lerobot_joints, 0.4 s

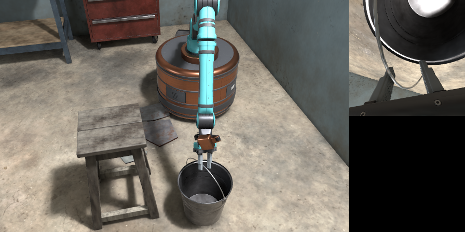R joints 14 50 97 0 -3 -39, 984 -224 365, 56 -14 -81, -32 88 -37, 45. Camera 1938 -553 1531, -75 15 -64, 21 98 -2
{"j1.pos": 13.6, "j2.pos": 49.8, "j3.pos": 97.4, "j4.pos": -0.3, "j5.pos": -2.9, "j6.pos": -38.7, "grip.pos": 41}

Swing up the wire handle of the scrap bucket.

{"j1.pos": 13.1, "j2.pos": 50.1, "j3.pos": 96.0, "j4.pos": -2.0, "j5.pos": -1.1, "j6.pos": -39.2, "grip.pos": 41}
